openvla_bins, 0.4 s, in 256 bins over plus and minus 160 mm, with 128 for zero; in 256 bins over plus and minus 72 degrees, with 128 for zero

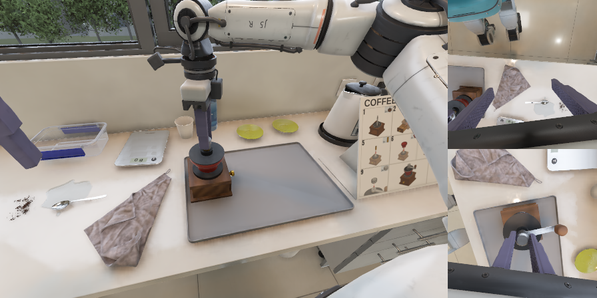R -48 -24 470, 0 77 64, 13 -64 76, 29. L -291 25 183, 0 77 64, -91 26 -32, 128. Base. Camera 467, 0 -77 -64

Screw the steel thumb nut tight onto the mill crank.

128 128 128 128 194 183 0 128 128 128 128 128 128 255 128 128 128
